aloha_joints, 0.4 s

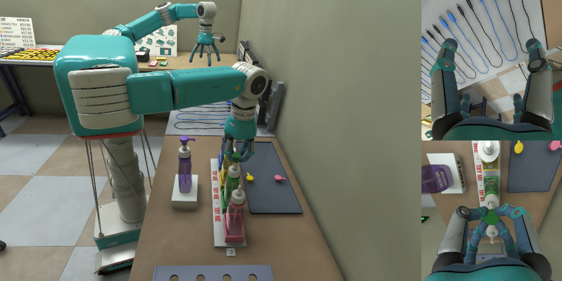R joints 105 110 -102 108 106 -86 79, 354 -524 219, 0 0 -100, 45 -89 0, 18, tips 0 -16 123, 15 0 122, 0 15 121, -16 0 121. L joints 106 49 -74 91 -70 97 -25, 463 139 294, 0 0 -100, 0 -100 0, 126, tips 0 73 123, 73 0 123, 0 -73 123, -73 0 123. Torso joints 412. Base. Camera 118 -954 602, 28 77 -57, 95 -31 5
[1.841, 0.858, -1.299, 1.582, -1.213, 1.690, -0.430, 1.00, 0.000, 0.073, 0.123, 0.073, 0.000, 0.123, 0.000, -0.073, 0.123, -0.073, 0.000, 0.123, 1.837, 1.912, -1.786, 1.881, 1.854, -1.505, 1.379, 0.14, 0.000, -0.016, 0.123, 0.015, 0.000, 0.122, 0.000, 0.015, 0.121, -0.016, 0.000, 0.121, 0.412, 0.000, 0.000, 0.000]

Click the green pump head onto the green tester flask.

[1.840, 0.859, -1.299, 1.584, -1.214, 1.689, -0.430, 1.00, 0.000, 0.073, 0.123, 0.073, 0.000, 0.123, 0.000, -0.073, 0.123, -0.073, 0.000, 0.123, 1.853, 1.915, -1.761, 1.871, 1.866, -1.546, 1.378, 0.02, 0.000, 0.016, 0.098, -0.025, 0.000, 0.083, 0.000, -0.026, 0.082, 0.024, 0.000, 0.084, 0.412, 0.000, 0.000, 0.000]
